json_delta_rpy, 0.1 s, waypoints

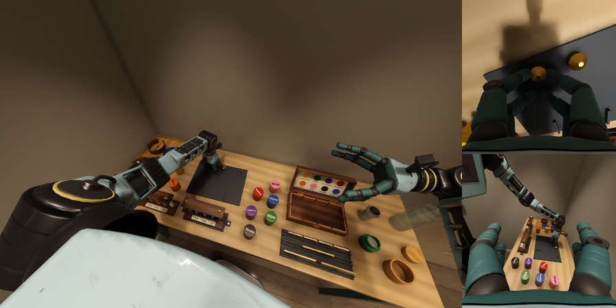R 446 -113 410, -26 96 -12, 95 28 15, 112, tips 19 -66 131, 19 66 131, -19 66 131, -19 -66 131. L 509 360 23, 0 0 -100, -13 -99 0, 19, tips 19 17 130, 19 -19 131, -19 -10 128, -19 10 128. Base. Camera 122 36 748, 56 30 -78, 47 -88 0

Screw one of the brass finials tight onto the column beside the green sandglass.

{"right": {"position": {"x": -0.4, "y": -0.3, "z": 0.1}, "rotation": {"roll": 0.0, "pitch": -0.1, "yaw": 0.0}}, "left": {"position": {"x": -5.1, "y": -1.3, "z": 30.7}, "rotation": {"roll": -0.1, "pitch": -0.1, "yaw": -0.2}, "grip": 0.02, "thumb": {"thumb_x": 0.0, "thumb_y": -14.7, "thumb_z": -5.4}, "index": {"index_x": 0.0, "index_y": 23.9, "index_z": -10.2}, "middle": {"middle_x": 0.0, "middle_y": 12.5, "middle_z": -5.7}, "ring": {"ring_x": 0.0, "ring_y": -12.5, "ring_z": -5.7}}, "base": {"forward": 0.1, "left": -0.1, "turn_left": 0.0}}
